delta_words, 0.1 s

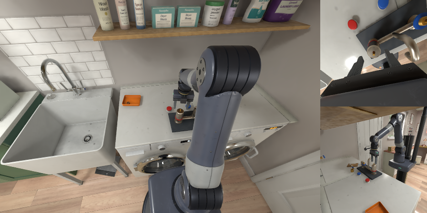R 129 556 492, 0 100 0, 100 0 -7, 64. Camera 722, 0 75 67, 100 0 0

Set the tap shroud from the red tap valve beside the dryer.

R down 22 near 1
